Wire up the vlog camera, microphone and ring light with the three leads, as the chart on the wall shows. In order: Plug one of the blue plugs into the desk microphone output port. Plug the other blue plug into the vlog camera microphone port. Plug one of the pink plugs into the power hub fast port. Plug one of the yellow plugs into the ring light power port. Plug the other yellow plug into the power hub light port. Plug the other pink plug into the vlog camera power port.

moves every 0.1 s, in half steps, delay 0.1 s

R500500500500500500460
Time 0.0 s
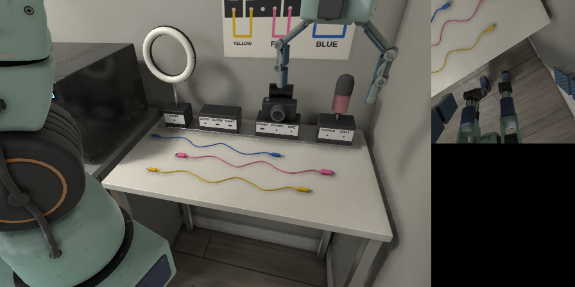C535 R544551355500600500583500444138e472454314

R499510510500504500460
R498524525501508497460
R496542545501516494460
R496558563503528493460
R493572574503538491460
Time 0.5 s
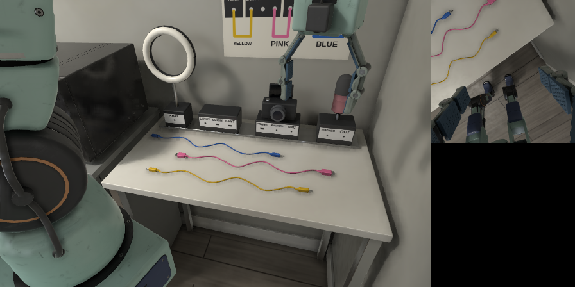C535 R544557362503600500577498436099e474455317

R495578580506544487460
R492578582506550484460
R492578582506554484471
R492580582506556484500
R493580581506556484500
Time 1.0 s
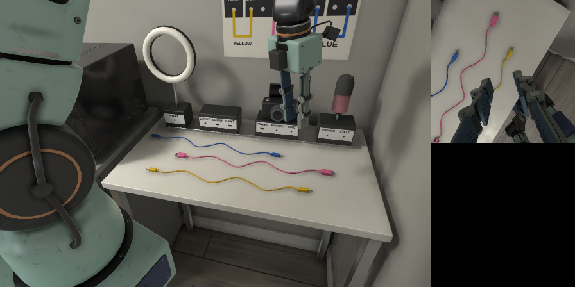C535 R542579384515599500540494409034e479460331

R494580578506556484500
R495580580505554482500
R495584580505552482500
R494584575506548484500
R496580570506540487500
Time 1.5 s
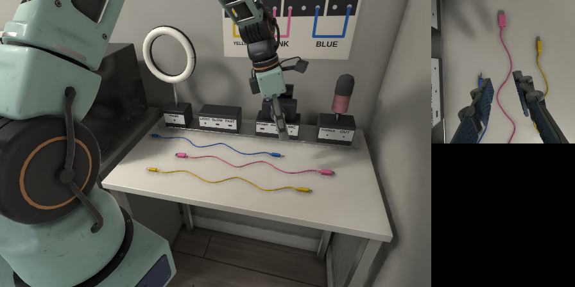C535 R540604408529595492485496401034e476480364

R497574562505532489500
R499564549504522492500
R498550533502512496500
R499530517
R500512507502500499500
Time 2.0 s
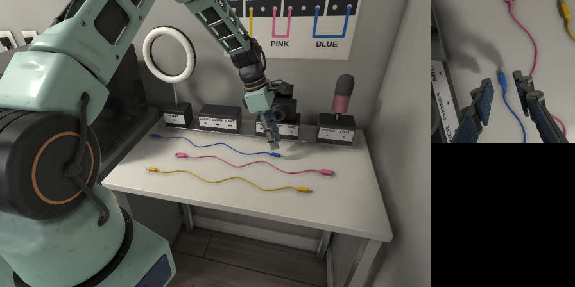C535 R540618419532594488467499406034e474496376

hold
hold
R502502499
R502514499500502500500
R502526499500504500500
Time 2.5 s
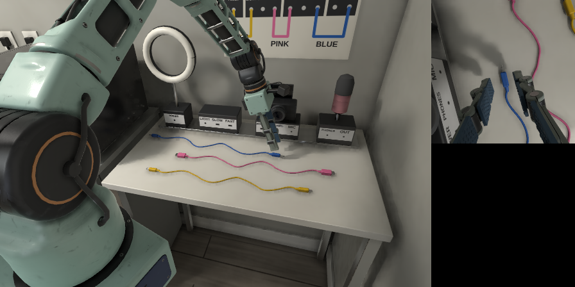C535 R540620419532594488467500406034e474498377

R501534502
R501534502502502499500
R500530500
R500522500
R500512500
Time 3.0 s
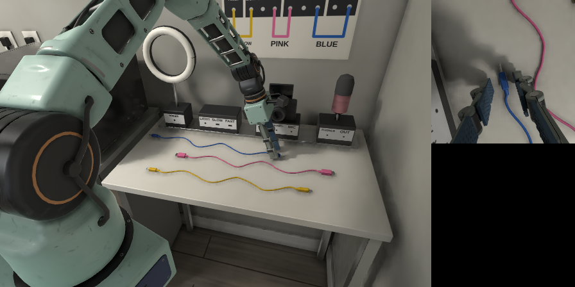C535 R540628420532594488465500406034e475503380

hold
hold
R500502500500500500490
R500500500500500500490
R500500500500500500490
R500500500500500500475
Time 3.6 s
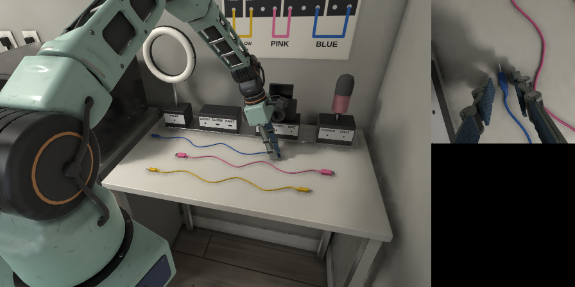C535 R540629419532594488465500406025e475504380

hold
hold
hold
R509482496500496500500
R523466492500488500500
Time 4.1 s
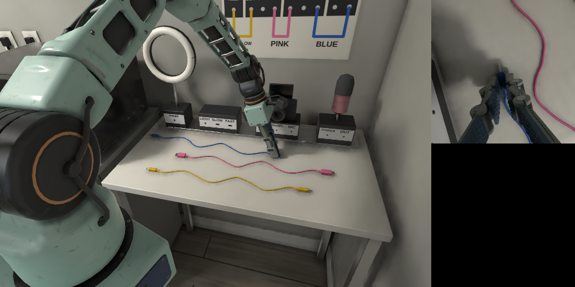C535 R540629419532594488465500406010e475504380

R543462486500472500500
R560468482500454500500
R565476479501446502500
R563484480501442502500
R560490482500440500500
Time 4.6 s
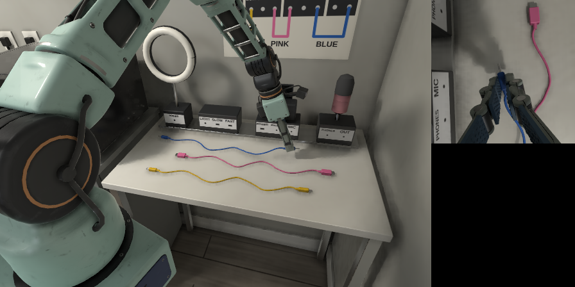C535 R552620415534594498495500400010e484495371

R558492483500440500500
R557492484503440501500
R558494486503440501500
R559496488501440502500
R561498491501440502500e593534405
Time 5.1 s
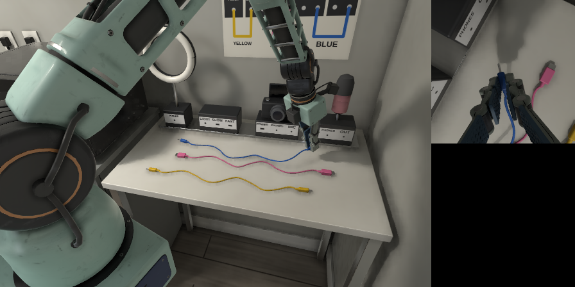C535 R568618411530594517550500413010e505492353

R564500492503440501500e589550406
R568500494502440499500e579566417
R569502500502444499500
R568504508502452499500
R553506518502464499500
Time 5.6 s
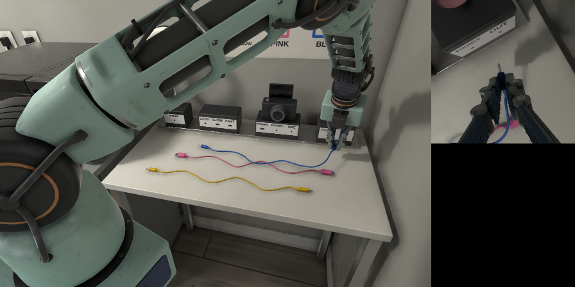C535 R586618409516594530588500453010e527507331

R534508523502476499500
R517506518
hold
hold
hold
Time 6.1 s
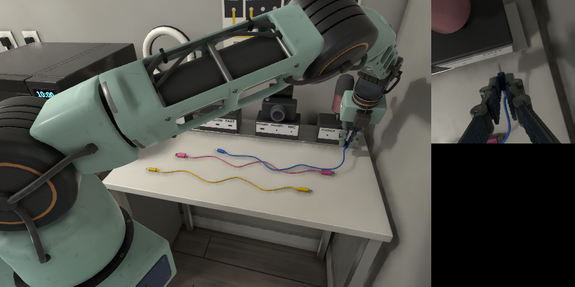C535 R594619413509594533595501470010e531521332

R502500506500498500500
R503498515
R504498517
R503500512
R504500509
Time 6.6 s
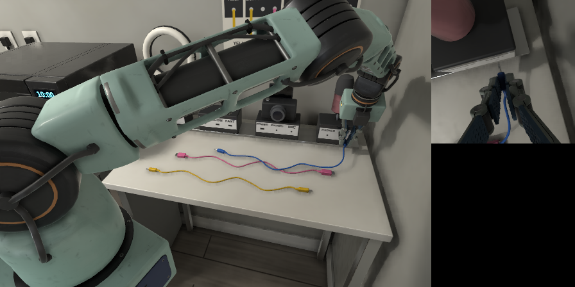C535 R595619415509594533596501471010e530522334

R502500511
R504500514
R505500516
R507500517
R506500520
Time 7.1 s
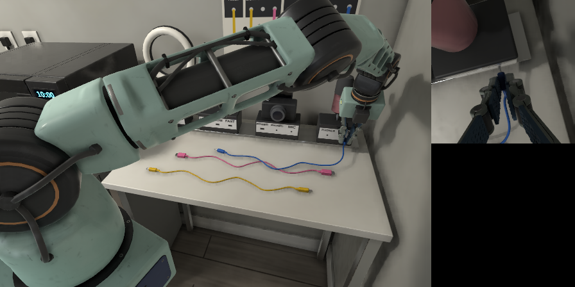C535 R595619418509594533596501471010e530526337

R507500522
R509500525
hold
hold
R503500505
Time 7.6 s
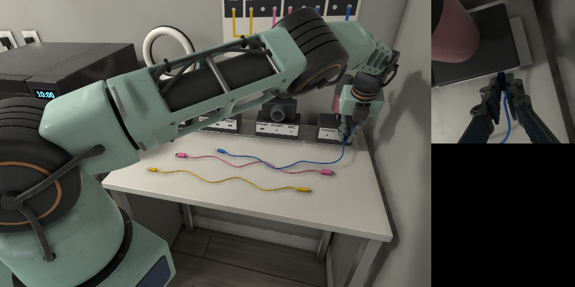C535 R596619420508595531596501471010e529529341

R499500496
R498500494
hold
hold
R499500496500500500524
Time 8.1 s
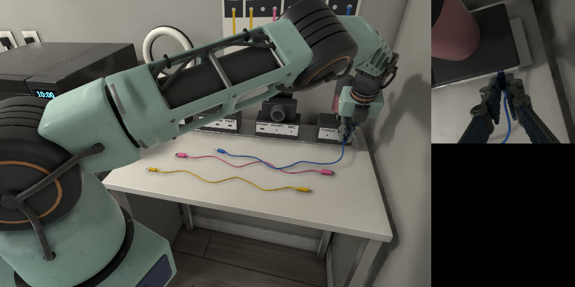C535 R596619420510594533596500471010e529526338

hold
hold
hold
hold
hold
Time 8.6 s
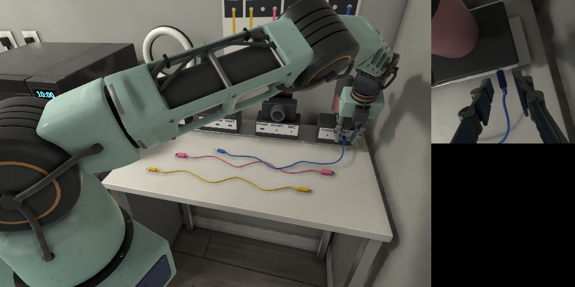C535 R596619419510594533596500471034e530526338

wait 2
R489482495
R475462488500496500500
R450450485500488500500
R422452491500478500500
R402460497498468501500
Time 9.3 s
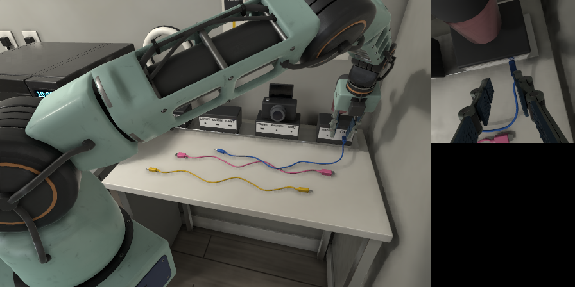C535 R585610417508594534598500480034e528511331

R394470503498462501500
R388478509499456503500e492464474
R385484511499452503500e496476479
R388492511501450502500e498486489
R387496514500446500500e498494497
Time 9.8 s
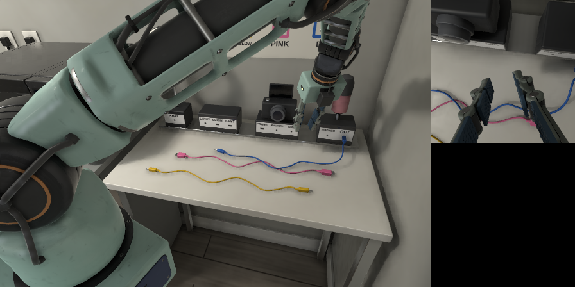C535 R556605418494594534598499520034e525500325

R386502515498446501500
R387506517499448503500
R385510518499448503500
R389514517500450500500
R389522518500452500500
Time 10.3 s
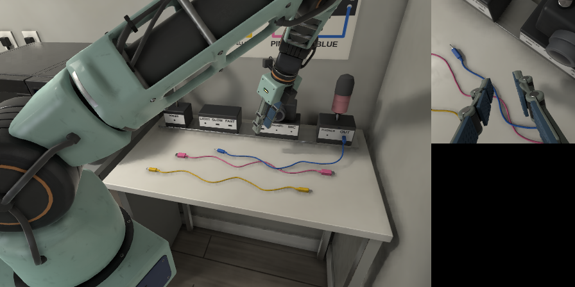C535 R528606422480594527580500560034e525500327

R391530516501458502500
R403538513499464503500
R419538512500472500500
R441540508500480500500e500526529
R463534505500488500500
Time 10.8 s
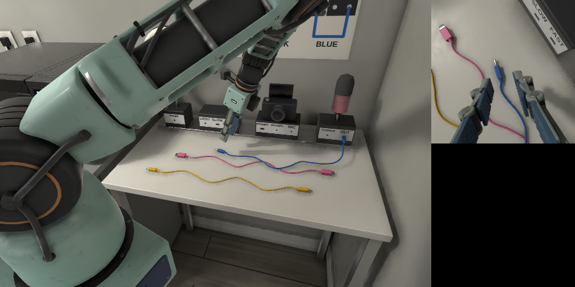C535 R501616427472594518553500585034e523506339

R484520501
R496506501
hold
hold
R500516500
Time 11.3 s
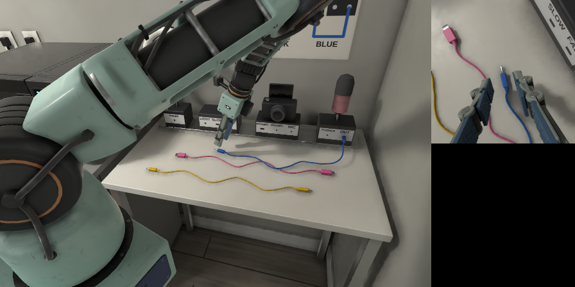C535 R499619427471594518552500586034e523507340

R499532498
R500540500501502502500
R500538500
R499534498
R498526501
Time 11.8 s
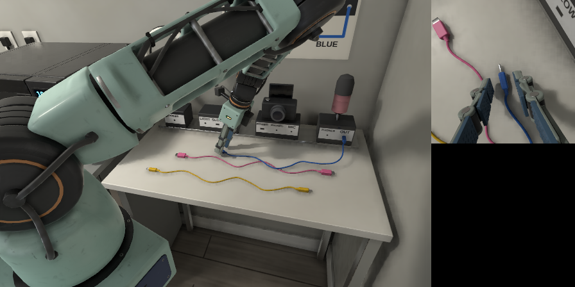C535 R499628427470594518552500585034e524513342

R498514501
hold
hold
R500504500500500500490
R500502500500500500490
R500500500500500500490
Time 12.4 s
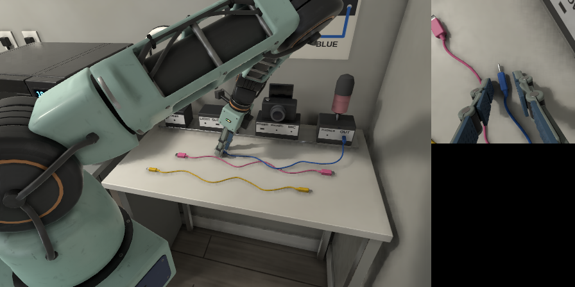C535 R499629427471594518552500585033e524514343

R500500500500500500474
hold
hold
hold
hold
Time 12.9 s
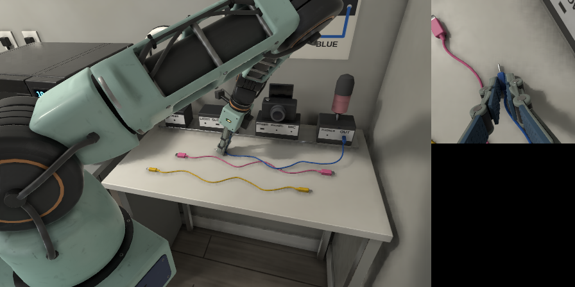C535 R499629427471594518552500585010e524514343

hold
R508482497500504500500
R520466494500510500500
R547458488500524500500
R571462484500540500500
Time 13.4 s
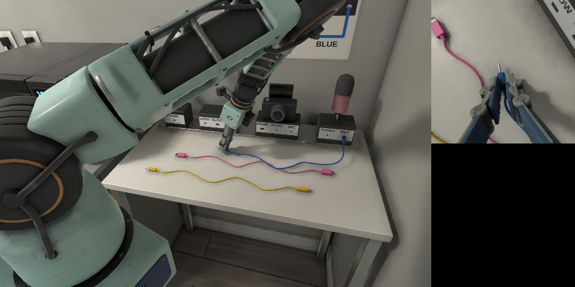C535 R501626426471594519555500583010e524511341

R582470482498550501500
R579480482498556501500
R577488486500558500500
R571492487500558500500e488470486
R570494490499558498500
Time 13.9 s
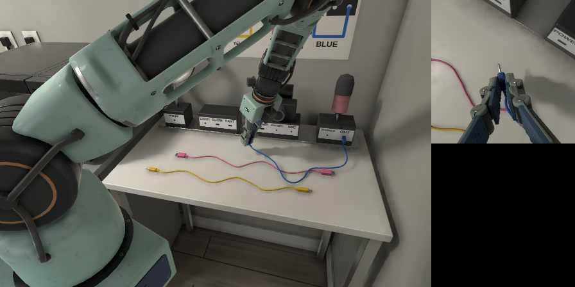C535 R521618422483594530587500549010e523500332

R574496492499558498500
R576498496499558498500
R578500499500556500500
R578502506500552500500
R574506514499544498500
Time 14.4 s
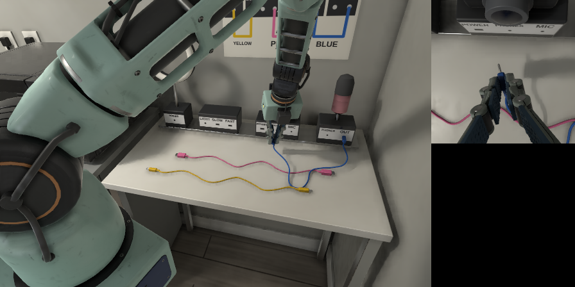C535 R544617420502594534600501491010e518494335

R555506521499532498500
R535506525499518498500
R515504516501508497500
R504502507
hold
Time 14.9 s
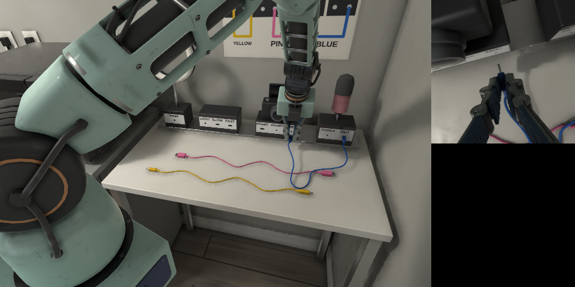C535 R555619425510594533596500471010e517497342

hold
hold
hold
hold
R503500508499500503500
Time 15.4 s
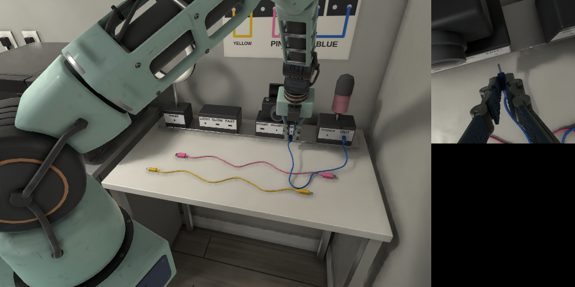C535 R554619425511594533596500471010e516497342

R505502516
R505502516
R503500512500502500500
R502500511
R503500512
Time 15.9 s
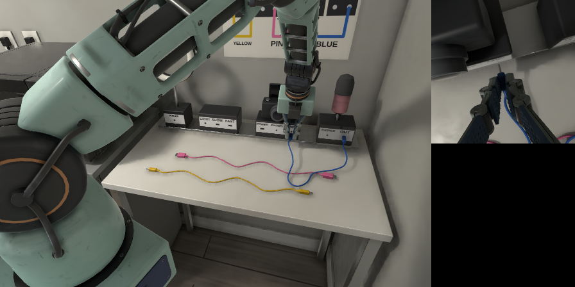C535 R556619428509594533595501470010e517500343

R504500514
R504500514
R505500518
R506500520
R507500522
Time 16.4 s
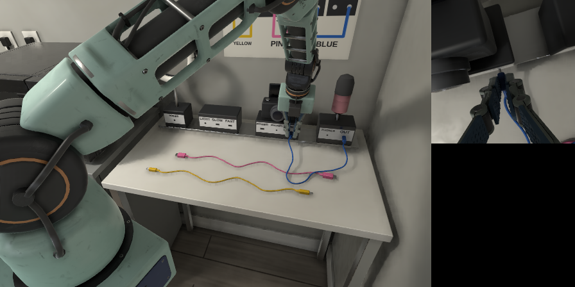C535 R556619431509594531595501470010e517502346

R508500523
R508500523
R504500514
R501500504
R498500494
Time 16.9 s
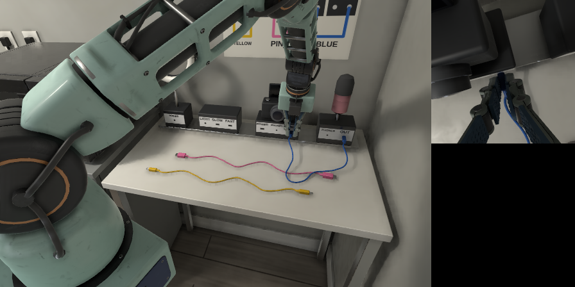C535 R557619432509594532595501470010e517503347

R497500492
hold
hold
R498498494498498501524
hold
hold
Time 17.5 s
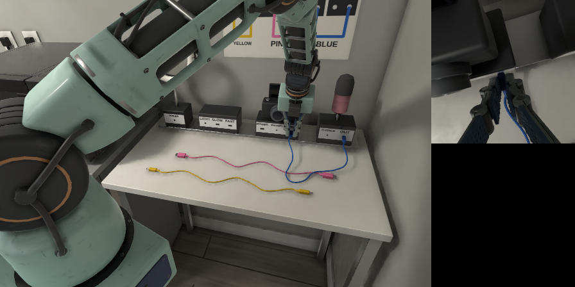C535 R557619432510594533595501470011e517502346

hold
hold
hold
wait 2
R490484492
R477466484500498500500
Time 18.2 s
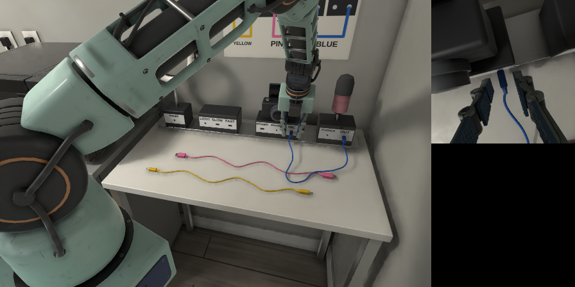C535 R557619431509594533596501471034e517502345

R454452480500486500500
R427452481500472500500
R410460483500462500500
R400470487500452500500
R395480490500446500500e509486466
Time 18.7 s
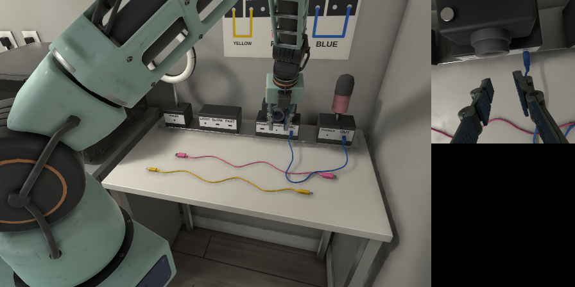C535 R541608426504594534599500488034e513489338

R395486493499442503500e515498471
R396492494499440503500e515508483
R395496497501438502500e515516490
R396500499500436500500e514520500
R399504499498438501500
